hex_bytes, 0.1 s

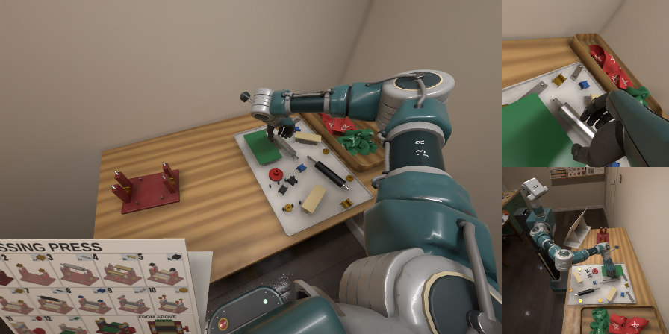R 100 500 543, -1 100 0, 72 1 69, 37, tips 15 21 124, 21 73 125, 4 73 125, -12 74 122, -28 76 109. Base. Head -23 52. Camera 1388, 0 79 61, 100 0 0

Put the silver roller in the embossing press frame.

7DD8A486F7F27F38A49D7800800800800800800800800800800800800800800800800800800800800
